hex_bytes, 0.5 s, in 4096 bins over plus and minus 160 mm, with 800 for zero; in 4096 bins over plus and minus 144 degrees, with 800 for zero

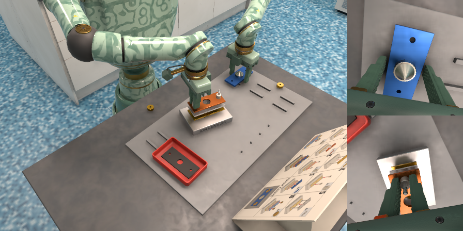R 51 681 668, 1 100 0, -41 0 91, 15. L 237 763 891, 1 100 0, 69 0 -72, 59. Base. Camera 1668, -2 74 67, 100 2 0

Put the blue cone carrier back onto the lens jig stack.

8018037EE800800800C307FE8018028008008009B9800800800
